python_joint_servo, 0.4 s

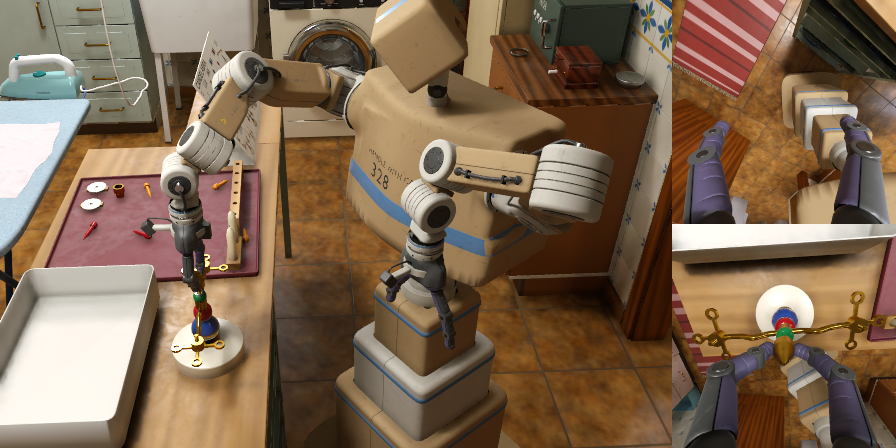R joints 118 -2 -131 59 -66 44 -79, 496 -148 1003, 0 1 -100, -65 -76 -1, 19, tips 0 -19 146, 0 17 146. L joints 139 36 -111 140 -65 31 -76, 261 229 1040, 0 0 -100, 0 -100 0, 126, tips 0 75 146, 0 -74 147. Torso joints 500. Base. Camera 924 870 1894, -49 -65 -58, -79 61 -1
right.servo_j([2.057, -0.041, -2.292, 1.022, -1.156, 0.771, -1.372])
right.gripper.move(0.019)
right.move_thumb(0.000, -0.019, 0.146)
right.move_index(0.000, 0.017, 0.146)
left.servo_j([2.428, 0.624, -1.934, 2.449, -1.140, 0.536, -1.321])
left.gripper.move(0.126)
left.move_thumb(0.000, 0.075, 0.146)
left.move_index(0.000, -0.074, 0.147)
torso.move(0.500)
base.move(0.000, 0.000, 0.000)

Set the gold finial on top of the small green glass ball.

right.servo_j([2.045, -0.032, -2.286, 1.034, -1.148, 0.750, -1.364])
right.gripper.move(0.005)
right.move_thumb(0.000, -0.003, 0.139)
right.move_index(0.000, -0.006, 0.136)
